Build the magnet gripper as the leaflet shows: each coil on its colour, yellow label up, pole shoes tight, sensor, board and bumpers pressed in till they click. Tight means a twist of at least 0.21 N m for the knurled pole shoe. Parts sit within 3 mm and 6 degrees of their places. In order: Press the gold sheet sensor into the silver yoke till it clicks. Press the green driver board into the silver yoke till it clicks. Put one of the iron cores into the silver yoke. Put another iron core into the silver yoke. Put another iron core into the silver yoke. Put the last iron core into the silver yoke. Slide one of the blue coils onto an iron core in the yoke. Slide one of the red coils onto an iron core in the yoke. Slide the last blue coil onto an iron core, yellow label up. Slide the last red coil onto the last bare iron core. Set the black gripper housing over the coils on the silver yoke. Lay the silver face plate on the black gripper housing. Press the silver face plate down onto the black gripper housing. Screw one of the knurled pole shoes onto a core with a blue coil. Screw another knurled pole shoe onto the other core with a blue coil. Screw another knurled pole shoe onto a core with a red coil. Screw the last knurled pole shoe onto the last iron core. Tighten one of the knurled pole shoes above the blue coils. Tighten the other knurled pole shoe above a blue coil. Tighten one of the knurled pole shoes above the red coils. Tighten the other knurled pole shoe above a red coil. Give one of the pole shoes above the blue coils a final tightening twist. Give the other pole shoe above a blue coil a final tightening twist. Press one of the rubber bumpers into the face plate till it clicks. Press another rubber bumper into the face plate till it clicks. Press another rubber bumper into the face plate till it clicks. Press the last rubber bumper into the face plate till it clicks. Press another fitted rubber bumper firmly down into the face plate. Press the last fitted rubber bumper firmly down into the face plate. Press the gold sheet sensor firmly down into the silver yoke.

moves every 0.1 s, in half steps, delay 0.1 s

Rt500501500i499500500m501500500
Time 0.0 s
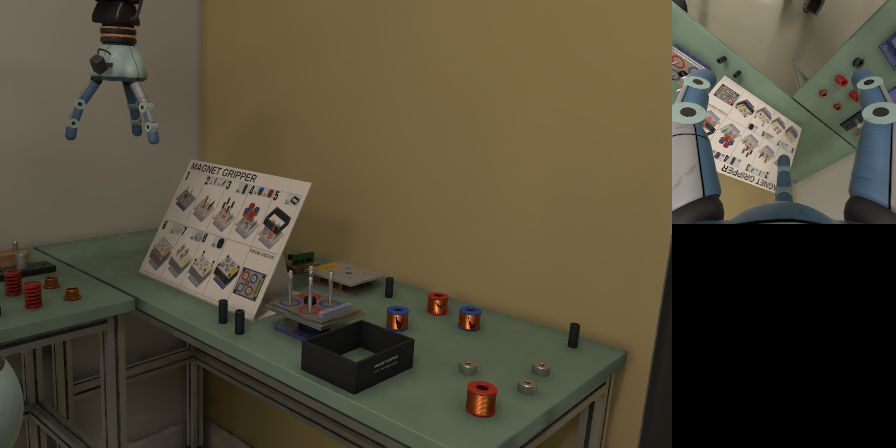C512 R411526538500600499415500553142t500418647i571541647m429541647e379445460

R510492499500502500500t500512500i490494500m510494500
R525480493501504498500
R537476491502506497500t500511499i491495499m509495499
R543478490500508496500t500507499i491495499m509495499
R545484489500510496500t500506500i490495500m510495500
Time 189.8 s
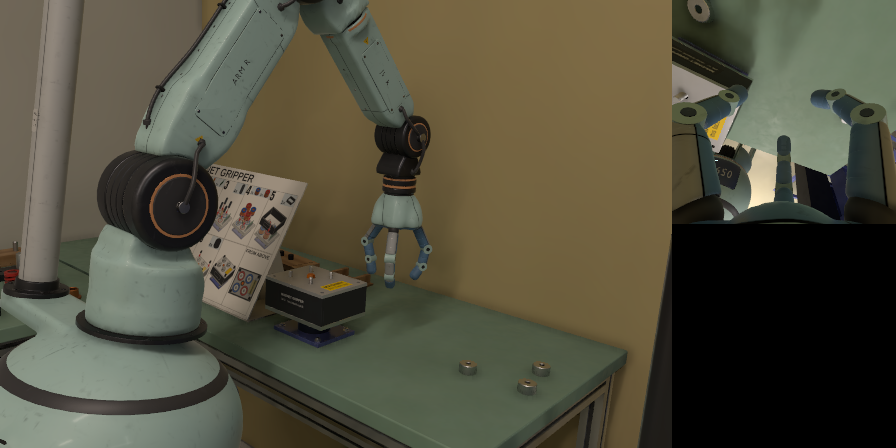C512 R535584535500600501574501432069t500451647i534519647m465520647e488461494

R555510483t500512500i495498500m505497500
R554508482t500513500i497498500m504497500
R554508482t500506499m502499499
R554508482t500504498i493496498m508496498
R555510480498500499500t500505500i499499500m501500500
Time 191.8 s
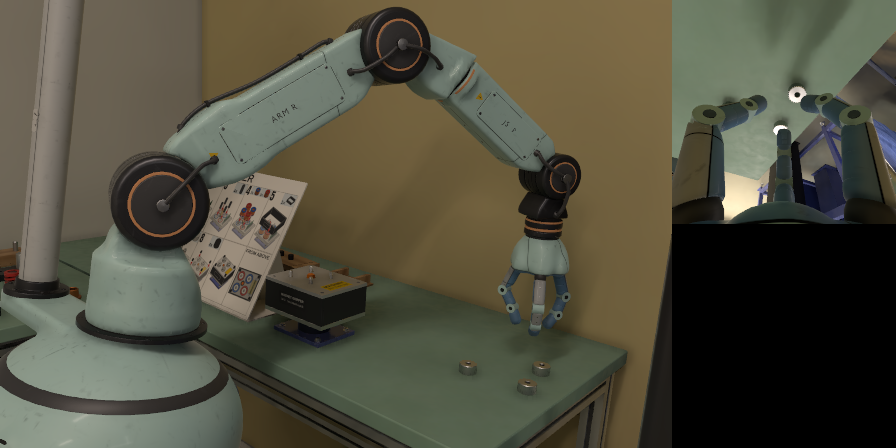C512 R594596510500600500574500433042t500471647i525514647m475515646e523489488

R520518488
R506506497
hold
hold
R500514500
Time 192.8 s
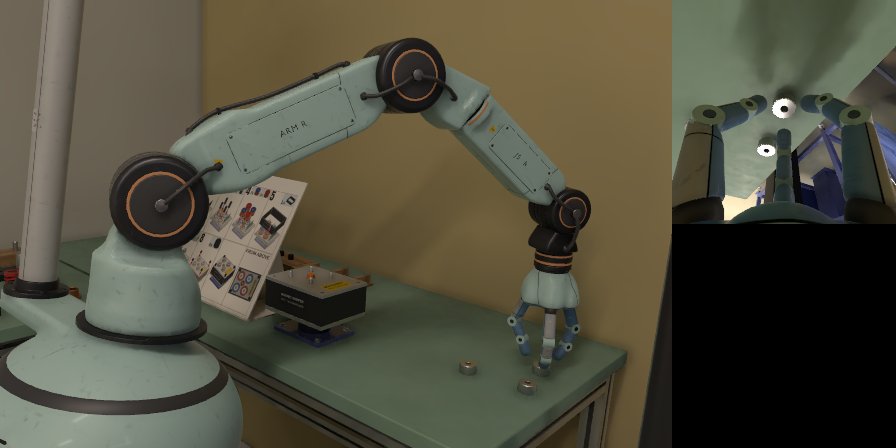C512 R597609509500600500574500433042t500471647i525514647m475515646e528496488

R498516499
hold
hold
hold
Rt500505500i495497500m504498500
hold
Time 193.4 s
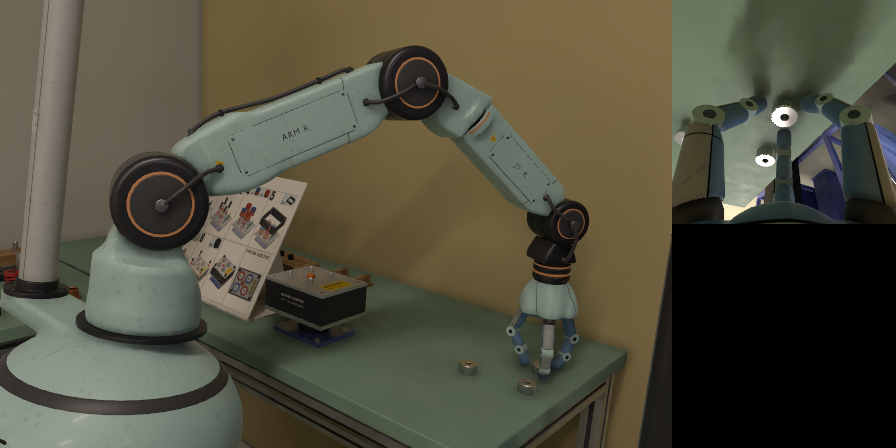C512 R596612509500600500574500433041t500472647i525514647m475515646e529499489

Rt500505500i495497500m504498500
Rt500505500i495497500m504497500
Rt500505500i495497500m504497500
Rt500505500i495497500m504497500
Rt500505500i499500499m504498500
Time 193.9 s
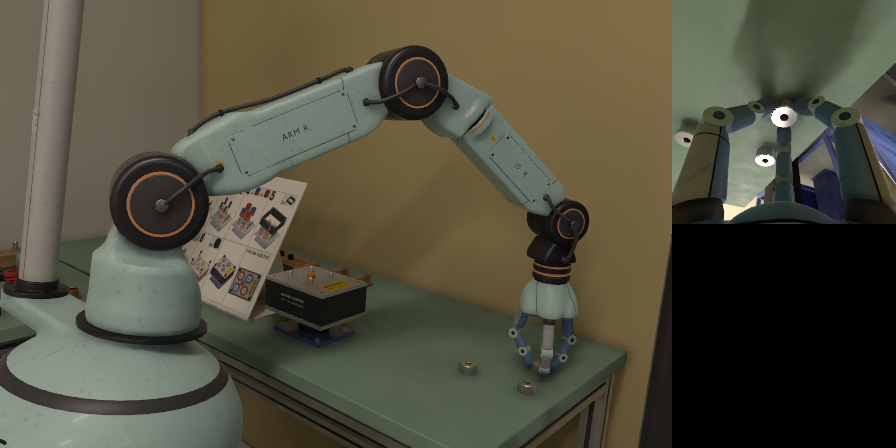C512 R597612509500600500574500433026t500479647i518510648m481511647e529499489

Rt500502499i496498498m503498499
Rt500506497i490494495m508496496
Rt500507496i488493494m510494495
R500498500
R495482502500496500500i490494495
R486466504500490500500m509495496
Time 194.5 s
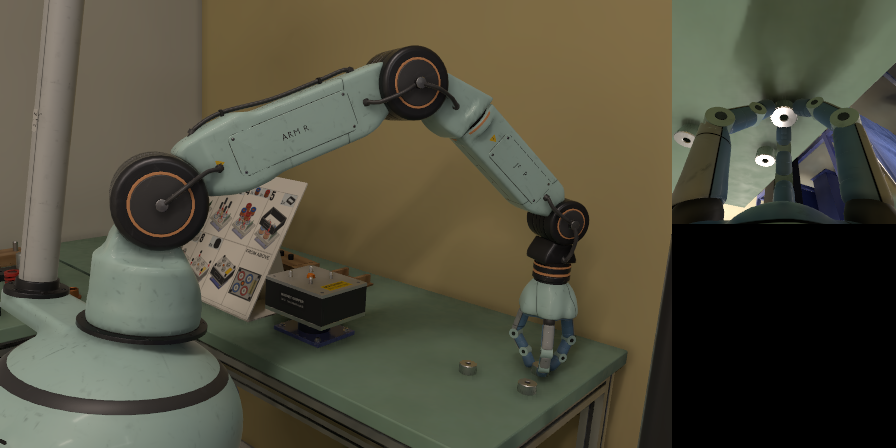C512 R596612509500600500574500433024t500480646i517510646m482510646e529499489

R467460509500470500500
R448466514500450500500
R441472515498440499500t500509496i488493494m511494494
R444476514497436501500t500510496i487492494m513493494
R446480513499434502500i486492493m513493493
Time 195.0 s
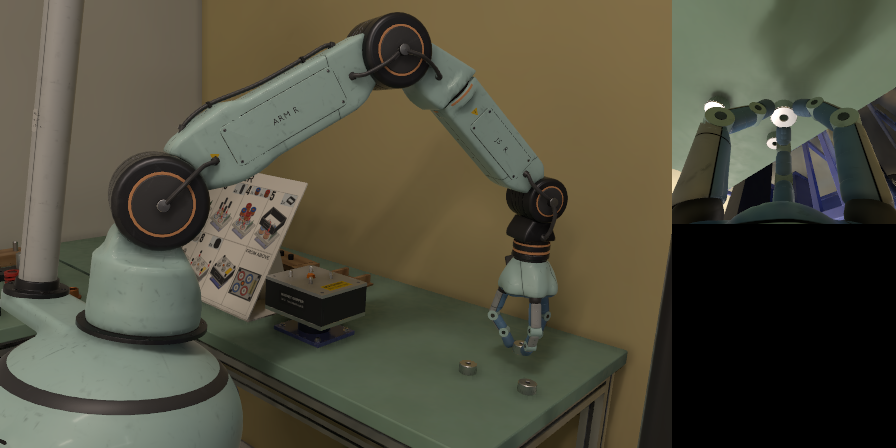C512 R585603512501600500594499467024t500480646i517510646m482510646e519485490

R450484511499436502500
R453484510499436502500
R455484511499434502500
R456486512499434502500
R459488511499436502500
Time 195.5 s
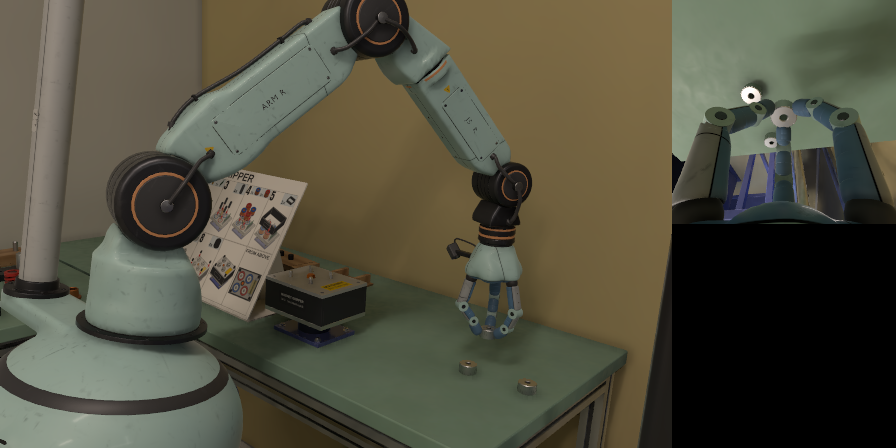C512 R571598515500600500596500529023t500480646i517509646m482510646e512476491

R459488511500436500500
R461486512500434500500
R461488512497434501500
R463488513497436501500
R464488512500436500500
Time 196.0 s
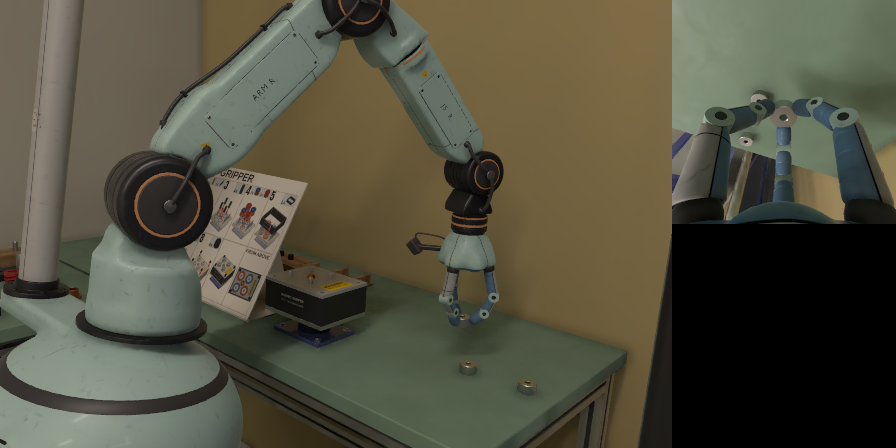C512 R562595518500600500566500575023t500480646i517509646m482510646e506471491

R464488512500436500500
R463488513499436502500
R464488514499436502500
R464488514499436502500
R464488514500434500500
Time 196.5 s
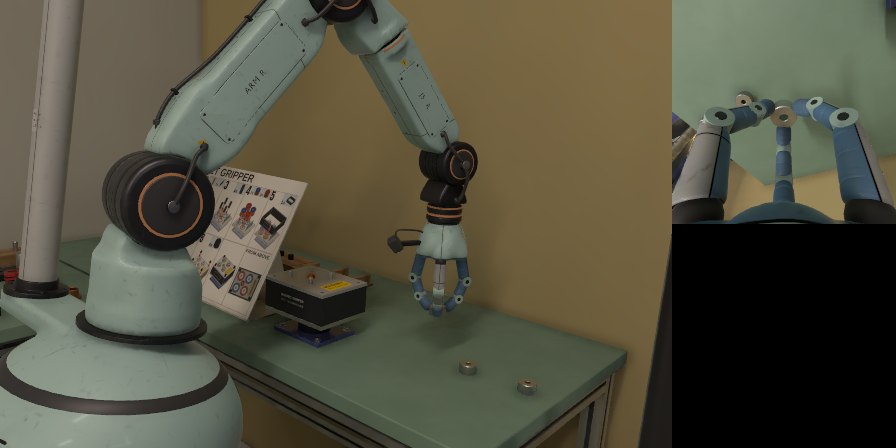C512 R551592522500600500504500600023t500480646i517509646m482510646e498466492

R463488516500434500500
R465488517500436500500
R465488517499436502500
R466488515499436502500
R465488517500436500500
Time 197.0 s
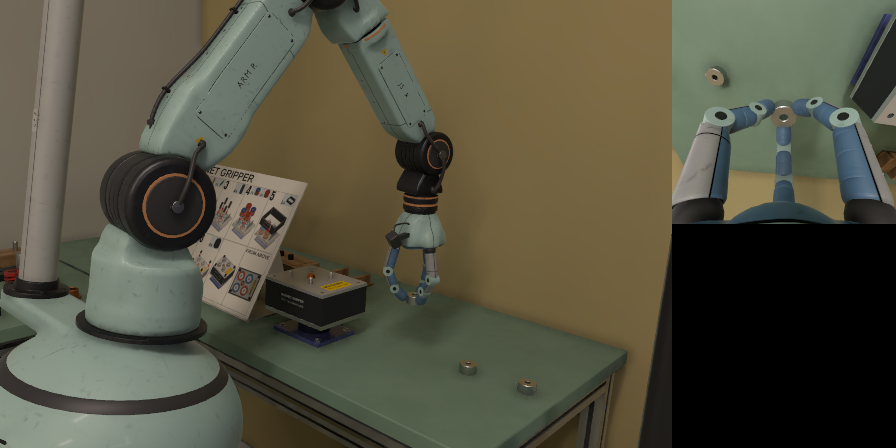C512 R542589526500600500450500587023t500480646i517509646m482510646e493463492

R464486519500434500500
R464488519500436500500
R463488521500436500500
R462486522500436500500
R460486521500436500500
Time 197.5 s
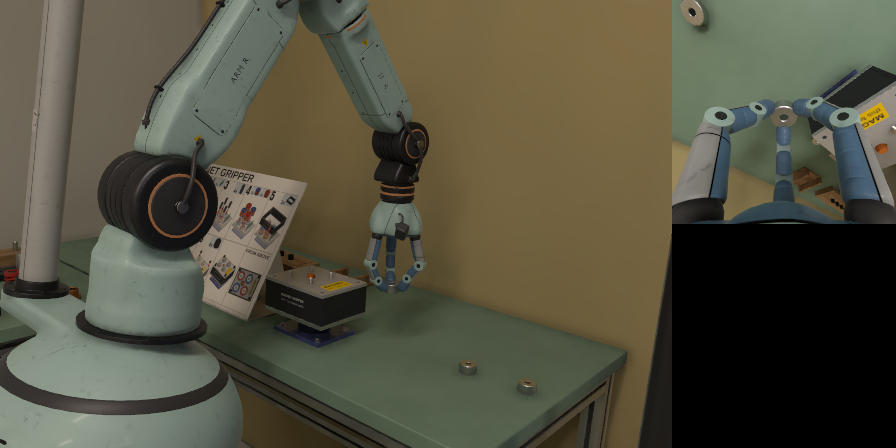C512 R531585531500600500407500536023t500480646i517509646m482510646e486459492

R459486523500436500500
R458486525500434500500
R457486526499436502500
R455486527499436502500t500511495i487492493m512494494
R448486531500436500500
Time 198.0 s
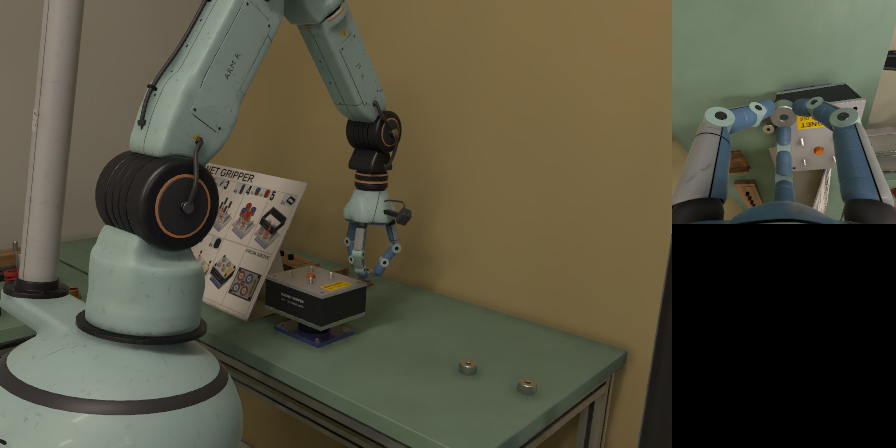C512 R521582537500600500402500481023t500480646i517509646m482510646e481457492

R445486533502436501500
R447494532502448501500
R455504527500462500500
R473506515500480500500
R493502505
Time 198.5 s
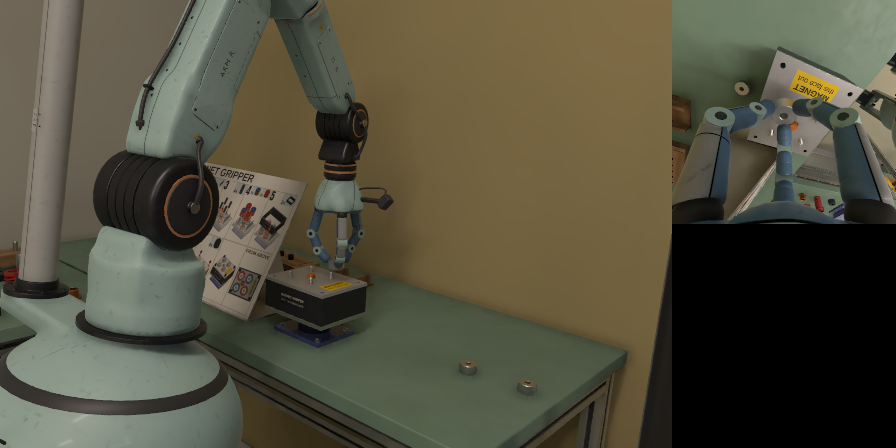C512 R506580546500600500426500433023t500481646i517509646m483510646e475455494

R500500500
hold
hold
R500504500
R501506498
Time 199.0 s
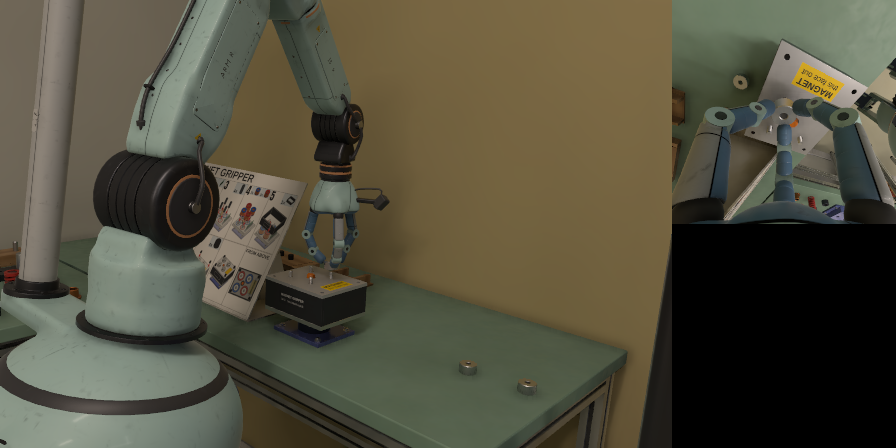C512 R506580546500600500426500432023t500480646i517509646m483510646e475455494

R501508498
R500510500
R500510500m511492494
R500510500
R500510500
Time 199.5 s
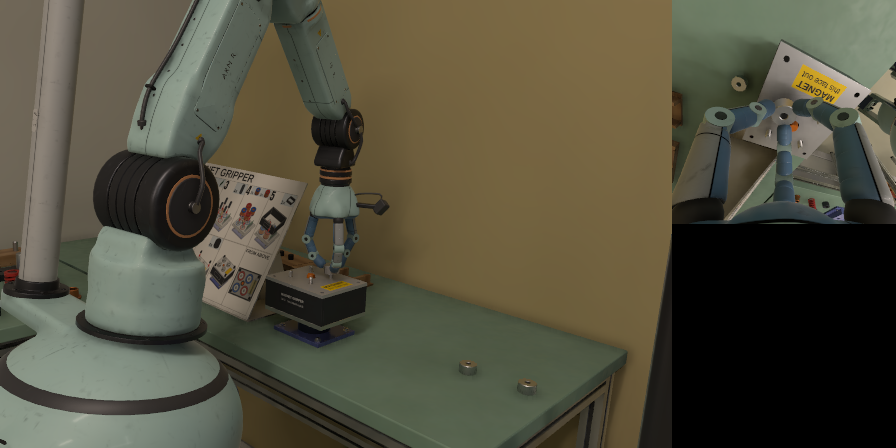C512 R506583546500600500426500433023t500481646i517509646m482510646e476456495

R500510500
hold
hold
R500504500500544500500t500512494i486491493m513493494
R500504500502590501500t500513494i486490493m514492494
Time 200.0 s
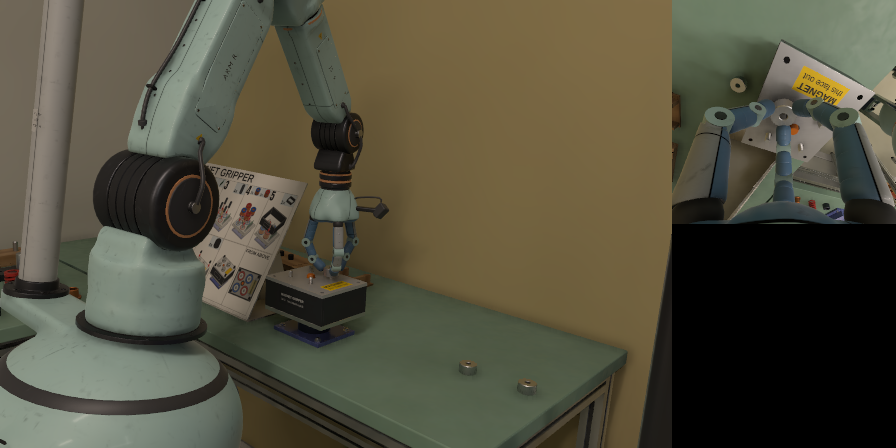C512 R506584546500600500423500436023t500480646i517509646m482510645e476457496

R500504500501608503500i485490492m514491493
R500504500501612503500
R500504500500610500500
R500502500500612500500
R500504500499610502500
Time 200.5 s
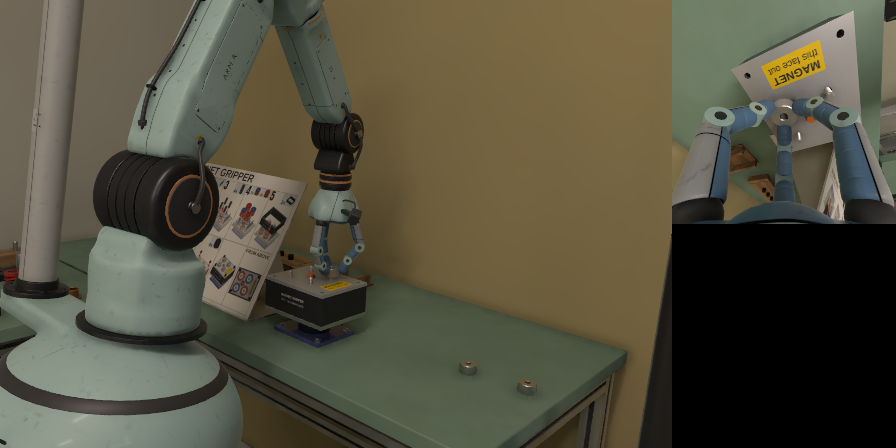C512 R506584546500600501405500530023t500481646i517509646m483510645e476457496

R501504498501610503500
R501502498502610501500
R500504500500612500500
R502504501499610502500
R503504499501610503500
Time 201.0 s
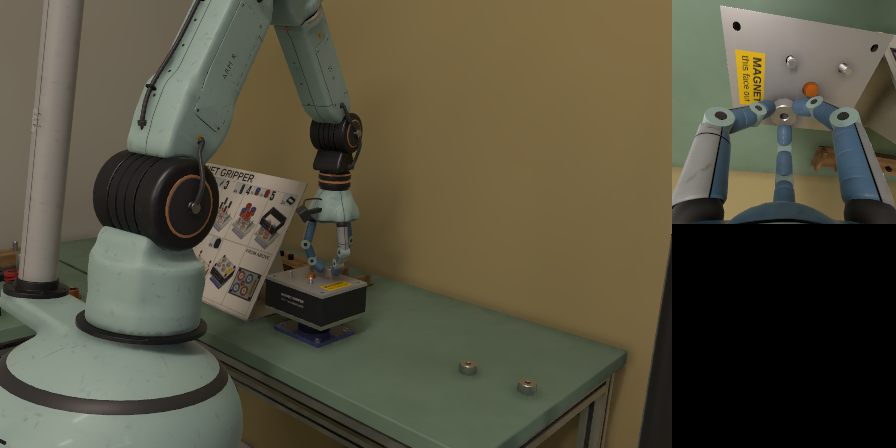C512 R506584546500600500478500598023t500481646i517509646m483511645e476457496

R501504498500610500500i483492492m512490494
R501504498500610500500
R501504498502610501500
R501504498502610501500
R501504498499610502500
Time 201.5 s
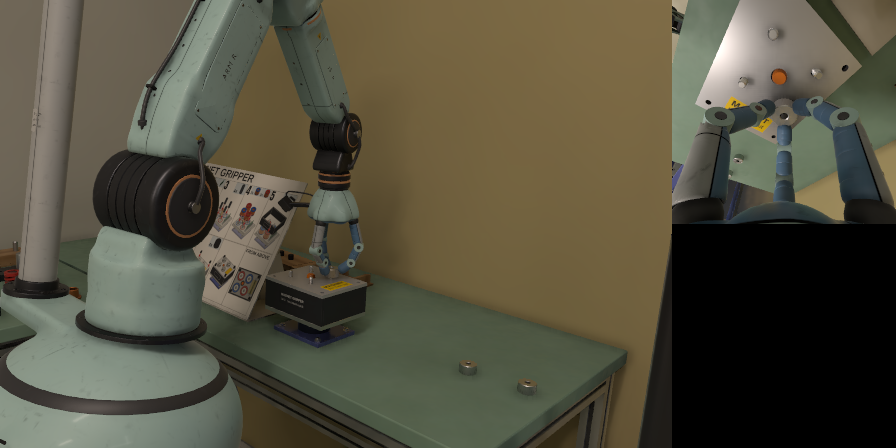C512 R506584546501600500565499576023t500481646i517509646m483510645e476457496

R501504498499610502500
R501504498502610501500
R501504498502610501500
R501504498501610503500
R501504498499610502500
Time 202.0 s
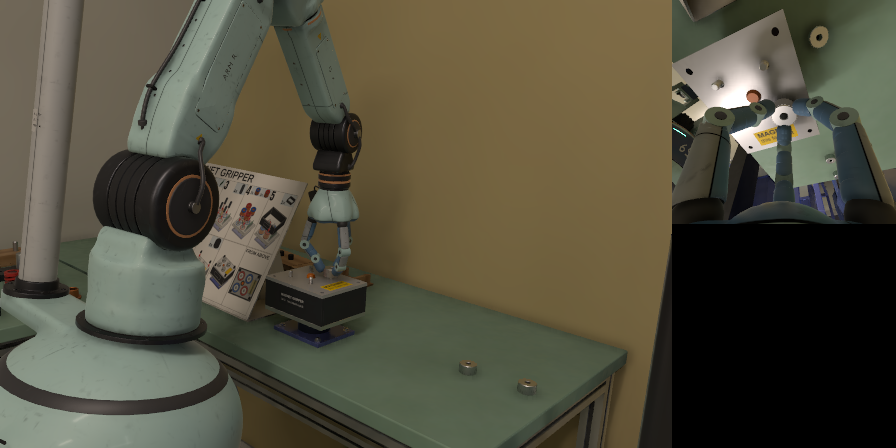C512 R506584546500600500596500473023t500481646i517509646m483510645e476457496

R501504498500612500500
R501504498500612500500
R501504498501608503500
R501504498501610503500
R499504497500612500500
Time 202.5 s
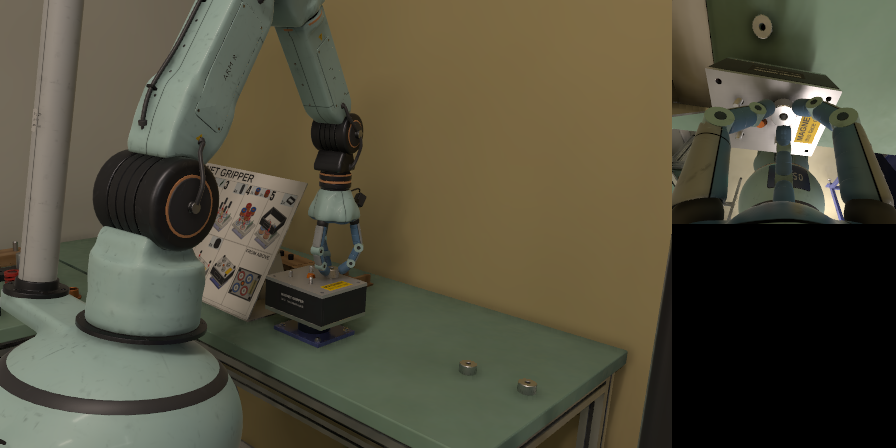C512 R506585546500600500536500407023t500480646i517509646m482510646e477457496

R498504499500602500500
R498504499500564500500
R500504500500522500500
hold
hold
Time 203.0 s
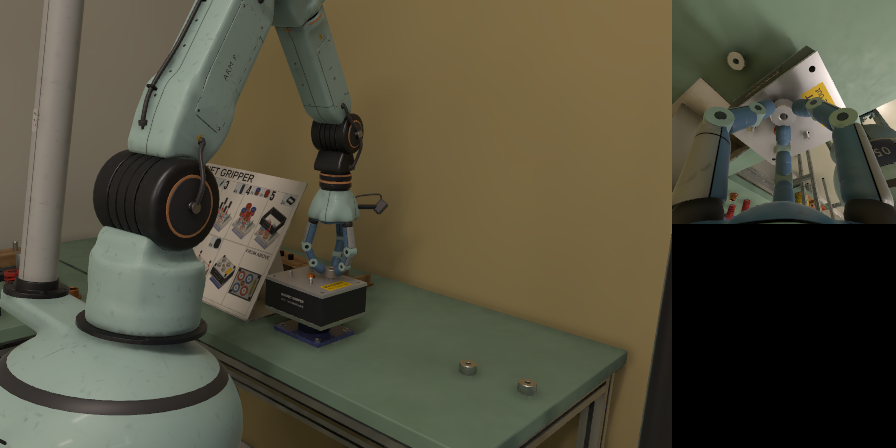C512 R506585546500600500468500405023t500480646i516509646m482510646e476457496

R500500500
hold
hold
hold
R500500500
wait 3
Rt500510496i489493495m509493496
R500502500t500503499i497498499m503498499
R500504500t500499500i501501500m499501500
R500502500t500499500
R500498500
R500492500
R498486499
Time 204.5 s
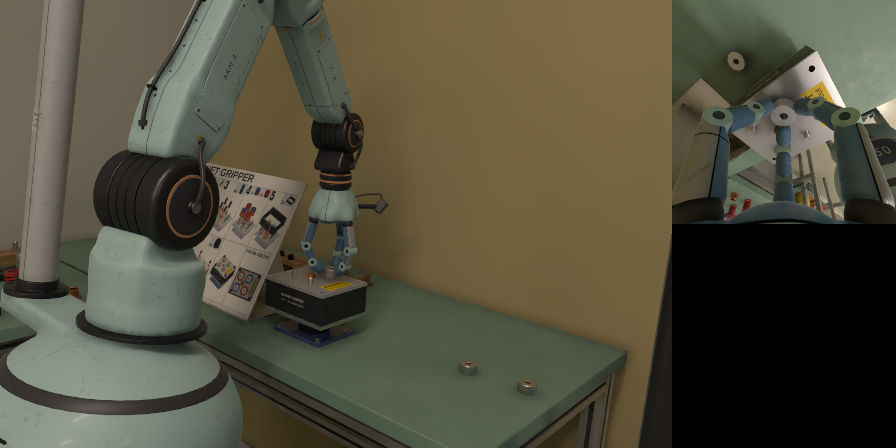C512 R506584546500600500468500405027t500478647i518510647m480511646e476457496

R498480499
R500480500i501501500
hold
Rt500499500m500500501
R500500500i501500500
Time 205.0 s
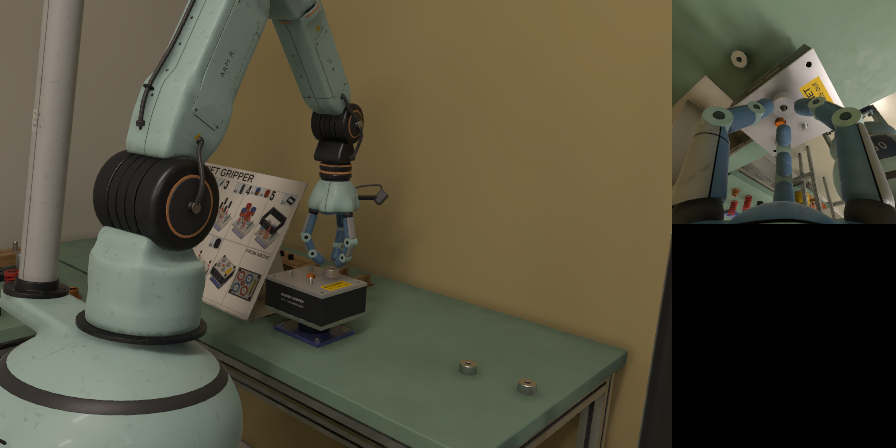C512 R506580546500600500468500405027t500479646i519511647m481511646e475455493

hold
Rt500497500i503502500m498502500
Rt500497500i503502500
hold
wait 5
R500500500500496500500
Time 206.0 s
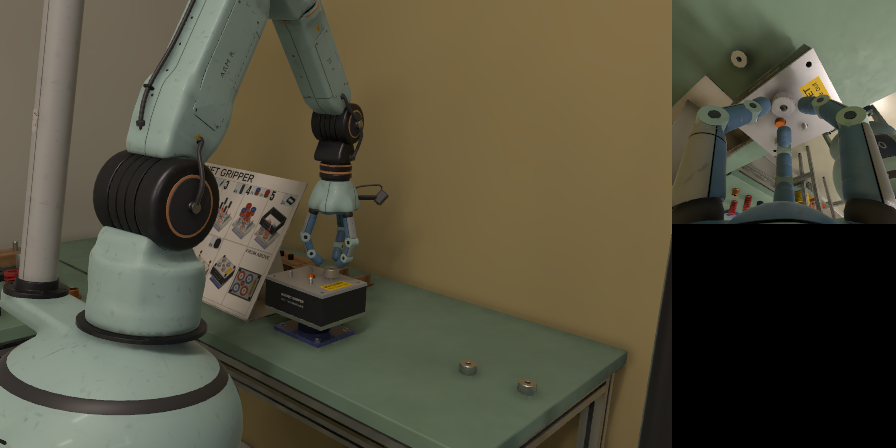C512 R506580546500600500468500405034t500475646i522513647m478513647e475455494

R500500500500486500500
R500502500500450500500
R500504500500410500500
R500506500498392499500
R500508500498390499500
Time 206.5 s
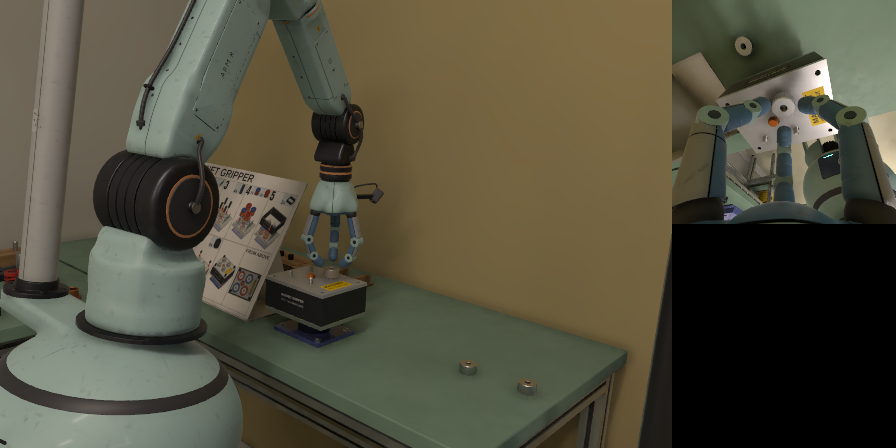C512 R506581546500600500515500401034t500475646i522513647m478513647e475456494

R500508500500390500500
R500510500500390500500
R501510498500390500500
R500510500499390497500
R500508500499390497500
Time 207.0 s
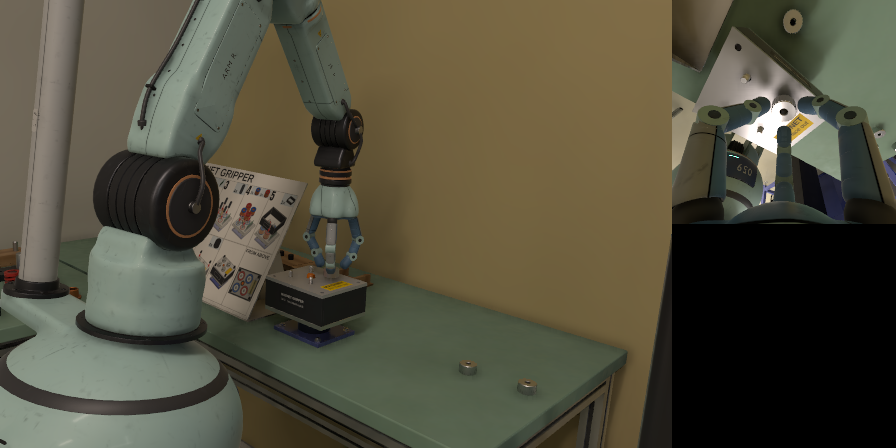C512 R506583546500600500593500464034t500475646i522513647m478513647e476457495

R500508500500392500500
R500506500500390500500
R500502500500390500500
R500498500498390499500
R502498501498390499500
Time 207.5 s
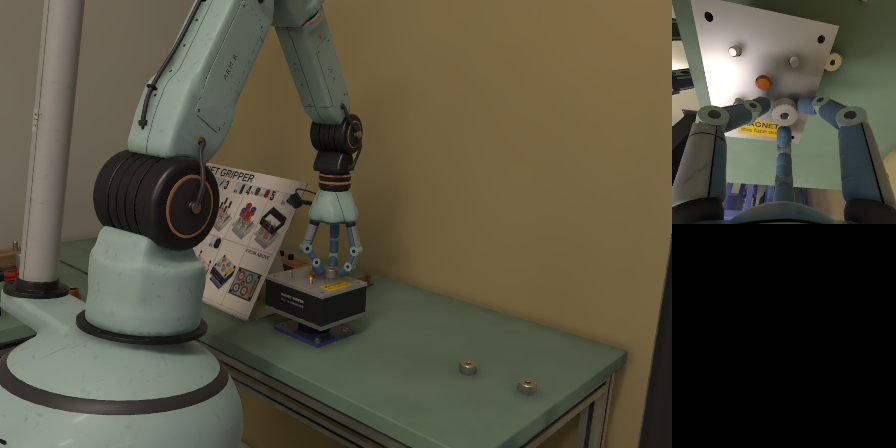C512 R506585546500600500578500562034t500475646i522513647m478513647e476457496

R500500500500392500500
R500502500500390500500
R500500500499390497500
R500500500499390497500
R500500500500390500500
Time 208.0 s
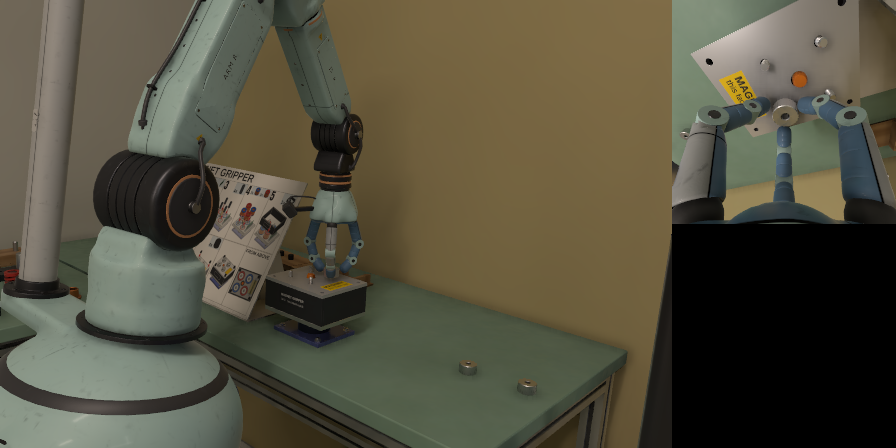C512 R506585546501600500486500599034t500475646i522513647m478513647e476457496

R500500500500390500500
R500500500498390499500
R500500500498390499500
R500500500500390500500
R500500500501390498500
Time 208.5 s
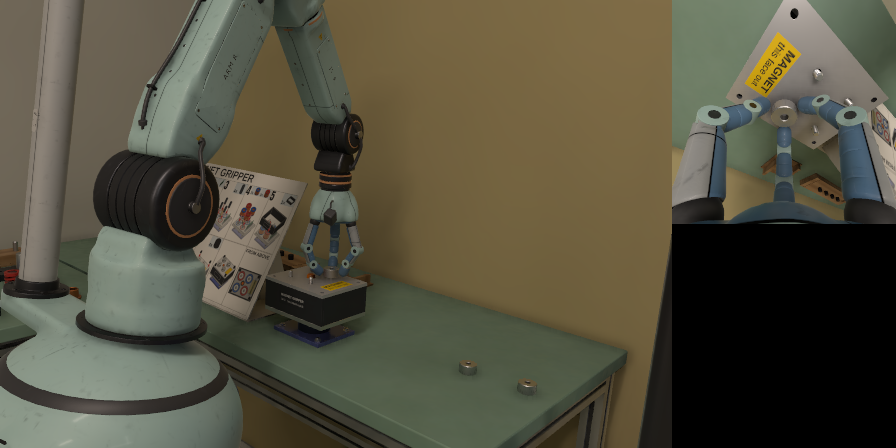C512 R506585546500600500407499537034t500475646i522513647m478513647e477457496

R500502500501390498500
R500504500498390499500
R500504500498388499500
R500502500501396498500
R500500500501436498500
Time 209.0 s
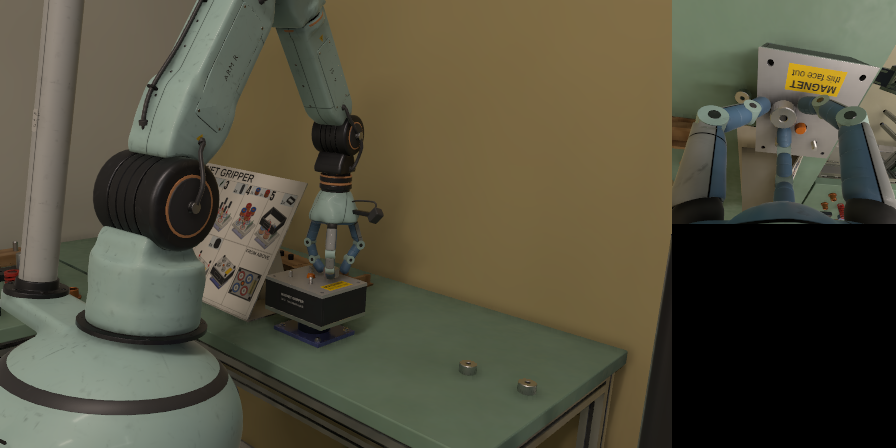C512 R506585546499600500421499439034t500475646i522513647m478513647e477457496

R500498500500478500500
hold
hold
Rt500505500i495497500m504497500
R500500500500502500500
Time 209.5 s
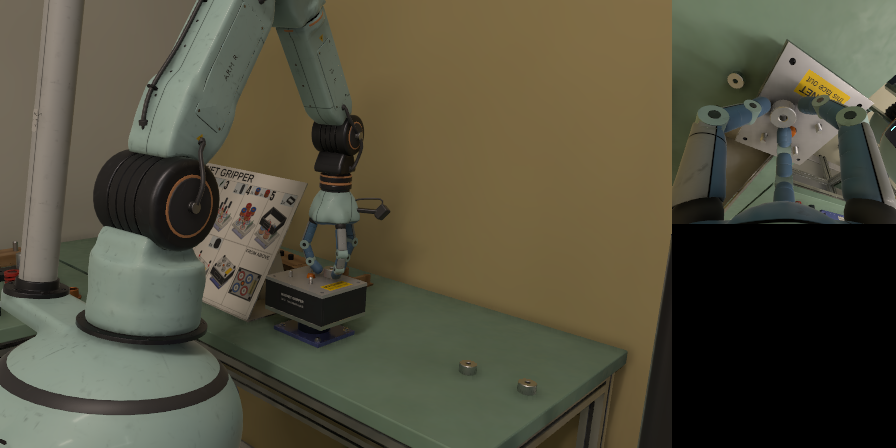C512 R506585546499600500434500425034t500475646i522513647m479513647e477457496

Rt500505500m504497500
R500500500500504500500t500499500i495497500m501500500
R500500500500506500500t500499500i498498500
R500502500500516500500t500506498i494496497m507496497
R500502500500552500500t500511496i488493493m513492494
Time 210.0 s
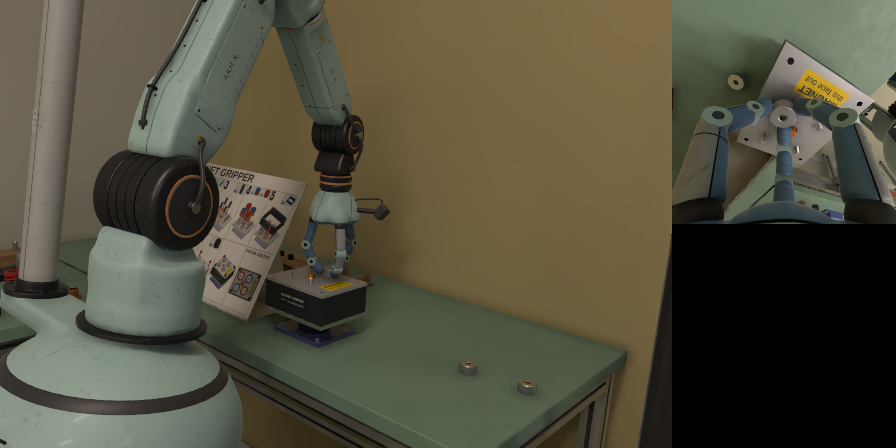C512 R506585546499600500429500430026t500478647i517509647m481511647e477457496

R500500500500590500500m513492494
R500500500500606500500t500510496i487494494m513491494
R500500500502610501500t500511495i486493492m514490492
R502500501502610501500t500512495i484492492m516489492
R502500501501610503500t500513494i483492491m516489491
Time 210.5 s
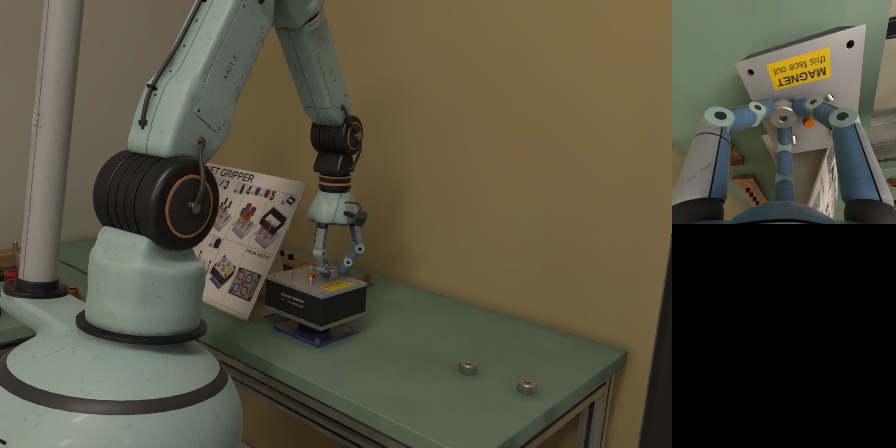C512 R506585546500600501402500517023t500480646i517509646m483511647e477457496

R502500501499610502500
R502500501500612500500
R502500501500610500500
R503500499502610501500
R503500499502610501500
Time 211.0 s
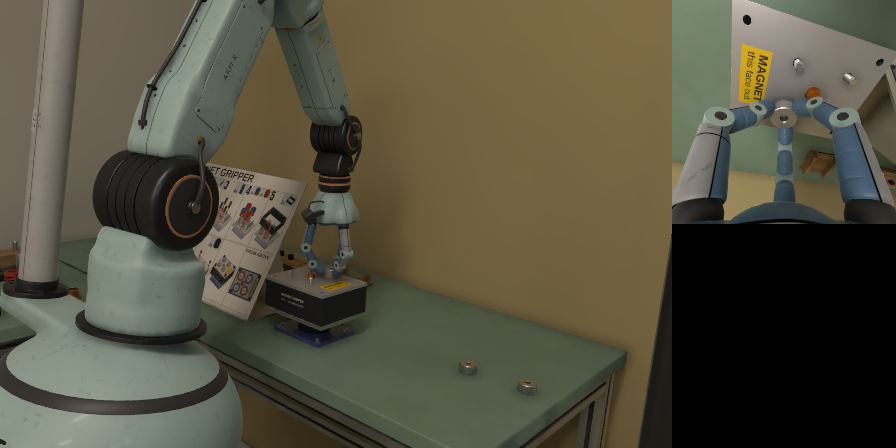C512 R506585546500600500466500594023t500481646i517509646m483512646e477457496

R503500499502610501500
R503500499499610502500
R503500499499610502500t500512495i483493491m515488491
R501500498500612500500
R501500498502612501500
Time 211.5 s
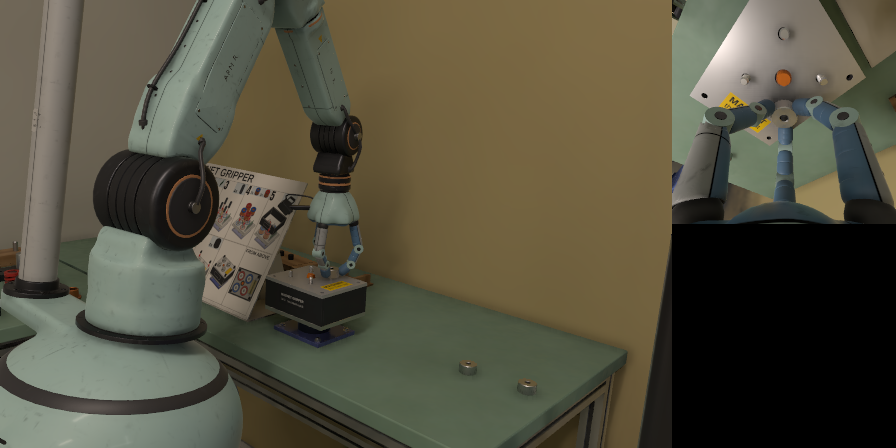C512 R506585546500600500564500577023t500481646i517509646m484512646e477457497

R501500498502612501500
R501500498500610500500i481493491
R501500498500608500500
R501500498502610501500
R502500497502612501500
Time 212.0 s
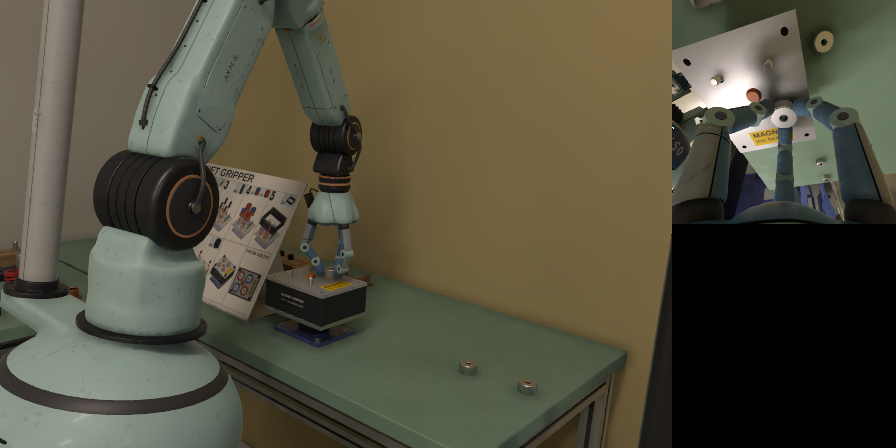C512 R506586546500600500599500483023t500480646i517509646m483511646e477457497

R501500498499612502500
R501500498499610502500
R499500497500610500500
R499500497500610500500
R499500497502610501500
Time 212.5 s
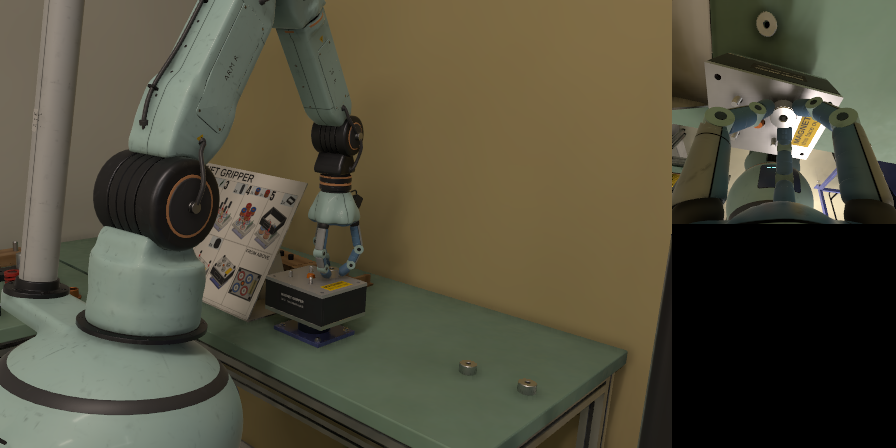C512 R506586546500600499544500410023t500480646i517509646m483511646e477458497

R499500497502608501500
R498500499500602500500i483494491
R500500500500564500500
R500500500500522500500
hold
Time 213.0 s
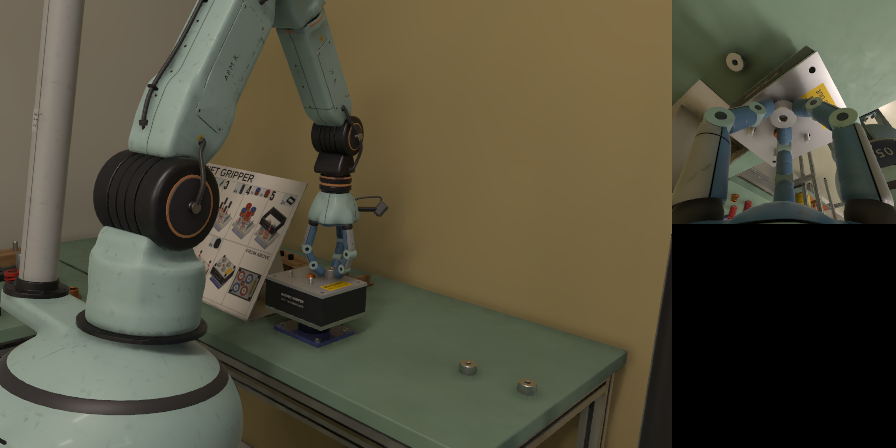C512 R506586546500600500466500406023t500480646i516509646m483510646e477457497

hold
Rt500510496i487495494m512492494
Rt500503498i496498498m504497498
R500498500t500499500i501500500m499500500
Rt500499500m499500500
R500496500
R500490500i499500500
R500484500
R500480500
